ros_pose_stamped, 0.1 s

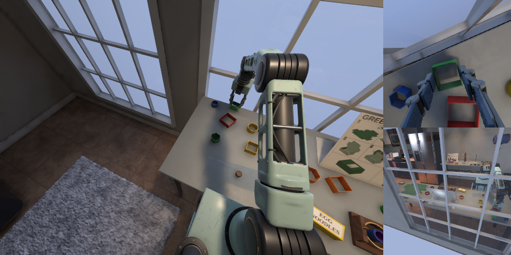R 683 172 69, 11 -1 -99, -15 -99 0, 49. Base. Camera -14 165 710, 52 24 -82, 41 -91 0
pose: {position: {x: 0.6828, y: 0.1719, z: 0.0692}, orientation: {x: 0.996, y: -0.075, z: 0.057, w: 0.002}}
gripper: {position: 0.0486}
base: {forward: 0.0000, left: 0.0000, turn_left: 0.000}

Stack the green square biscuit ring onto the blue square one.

pose: {position: {x: 0.6651, y: 0.1408, z: 0.0962}, orientation: {x: 0.996, y: -0.071, z: 0.057, w: 0.002}}
gripper: {position: 0.0384}
